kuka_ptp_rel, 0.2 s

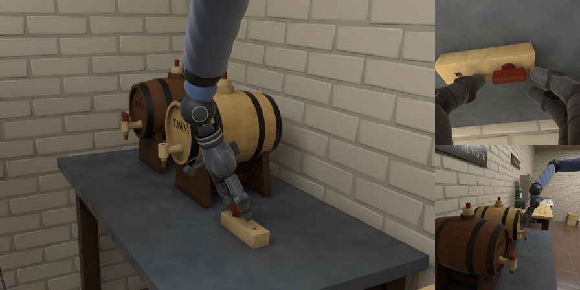R joints 91 9 -122 103 -52 -29 82, 730 113 62, 39 12 -91, -16 99 6, 61, tips 0 -43 176, 15 41 178, -15 41 178. Torso joints 741. Camera 512 -1017 521, 14 96 -26, 99 -14 1

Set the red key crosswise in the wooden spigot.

PTP_REL {A1 -0.25, A2 -0.01, A3 -0.10, A4 -0.19, A5 0.19, A6 -0.15, A7 -0.21}
GRIP(61.7)
